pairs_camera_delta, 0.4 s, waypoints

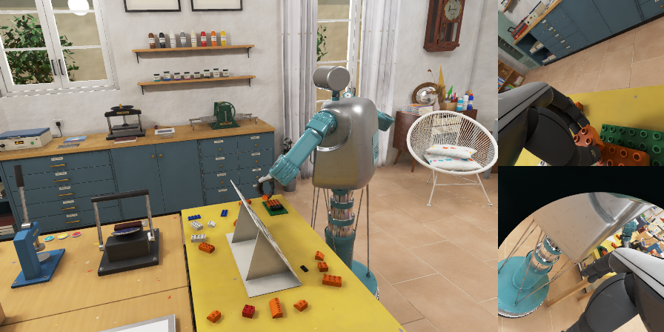R 609 -225 1990, 4 94 33, -50 31 -81, 96, tips 15 -12 123, 21 106 124, 4 106 125. L 93 153 1661, 5 94 33, 87 12 -48, 27, tips 15 -26 124, 21 -67 125, 4 -67 125. Base. Camera 756, -5 -94 -33

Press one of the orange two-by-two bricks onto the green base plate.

R: position x=+0 y=+0 z=+0 thumb thumb_x=+0 thumb_y=+0 thumb_z=+0 index index_x=+0 index_y=+0 index_z=+0 | L: position x=+16 y=-8 z=+23 rotation rx=-1.7 ry=-30.6 rz=-10.7 grip=-15 thumb thumb_x=+1 thumb_y=-13 thumb_z=-3 index index_x=+0 index_y=+8 index_z=-2 middle middle_x=-1 middle_y=+5 middle_z=-1 | base forward=+0 left=+0 turn_left=+0.0
